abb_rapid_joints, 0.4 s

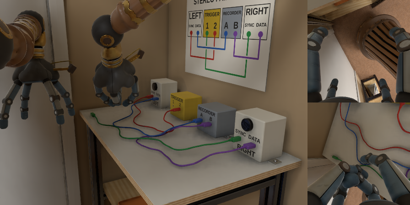R joints 12 83 -131 115 20 -52 -87, 532 133 888, 40 41 -82, -57 -59 -57, 0, tips 0 18 151, 20 0 179, 0 -24 109, -20 0 179. L joints 89 -45 -45 137 -29 -109 36, 313 248 861, -7 -15 -99, 11 -98 14, 195, tips 0 110 179, 110 0 179, 0 -110 179, -110 0 179. Torso joints 464. Base. Camera 1 -575 1127, 68 69 -26, 71 -70 0
T_ROB_R: MoveAbsJ [12.5,82.9,-131.1,115.2,19.7,-51.6,-86.9], vmax, fine, tool0;
T_ROB_R: g_MoveTo 0.0;
T_ROB_R: Set_thumb [0.0,18.3,150.7];
T_ROB_R: Set_index [19.9,-0.4,179.2];
T_ROB_R: Set_middle [0.0,-24.0,109.1];
T_ROB_R: Set_ring [-19.8,-0.3,179.2];
T_ROB_L: MoveAbsJ [89.1,-45.4,-44.6,137.1,-29.3,-109.0,36.4], vmax, fine, tool0;
T_ROB_L: g_MoveTo 195.4;
T_ROB_L: Set_thumb [0.0,109.8,178.8];
T_ROB_L: Set_index [109.9,0.0,178.8];
T_ROB_L: Set_middle [0.0,-109.9,178.8];
T_ROB_L: Set_ring [-109.9,0.0,178.8];
Set_torso [463.7];
Set_base [0.0,0.0,0.0];

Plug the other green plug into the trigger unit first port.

T_ROB_R: MoveAbsJ [2.0,84.3,-131.9,105.5,23.4,-38.2,-95.4], vmax, fine, tool0;
T_ROB_R: Set_thumb [0.0,22.7,144.1];
T_ROB_R: Set_index [19.8,-0.3,179.2];
T_ROB_R: Set_middle [0.0,-25.7,112.5];
T_ROB_R: Set_ring [-19.7,-1.1,179.2];
T_ROB_L: MoveAbsJ [89.2,-45.4,-44.6,137.1,-29.3,-109.1,36.4], vmax, fine, tool0;
Set_base [0.2,-0.1,0.0];
